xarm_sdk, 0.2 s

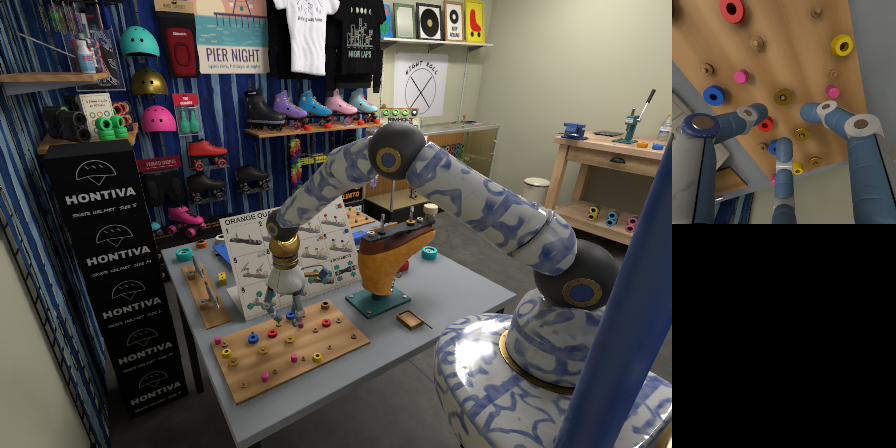R 531 285 852, -1 -1 -100, -59 81 0, 36, tips 0 -26 146, 23 13 147, -22 13 147. Base. Camera -149 567 1424, 78 -48 -40, -52 -85 0
arm.set_servo_cartesian([530.7, 285.3, 852.1, 179.8, -0.8, -143.9])
arm.set_gripper_position(215)
arm.move_thumb(0.0, -25.9, 146.4)
arm.move_index(22.6, 13.3, 146.8)
arm.move_middle(-22.2, 13.2, 146.6)
base.move(0.0, 0.0, 0.0)

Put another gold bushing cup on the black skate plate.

arm.set_servo_cartesian([530.7, 286.5, 829.6, 179.6, -0.3, -142.5])
arm.move_thumb(0.0, -26.8, 146.6)
arm.move_index(22.4, 13.2, 146.4)
arm.move_middle(-22.5, 13.6, 146.2)
